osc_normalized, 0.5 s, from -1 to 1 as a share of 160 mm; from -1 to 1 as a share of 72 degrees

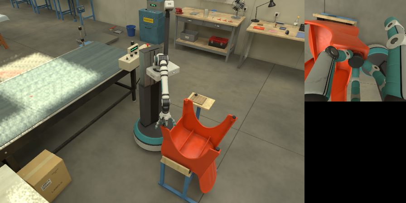R 618 -363 490, 1 0 -100, -92 40 -1, 29, tips 0 -22 146, 90 -29 145, 15 19 146, -12 18 147, -88 -29 146. Base. Camera 1657 -1266 1840, -63 46 -62, 59 81 0

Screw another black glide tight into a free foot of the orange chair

[-0.002, 0.001, 0.002, 0.004, 0.004, 0.028, 0.65, 0.000, -0.084, 0.037, 0.000, 0.000, 0.000, 0.050, 0.053, 0.030, -0.048, 0.071, 0.037, 0.000, 0.000, 0.000, 0.000, 0.000, 0.000]
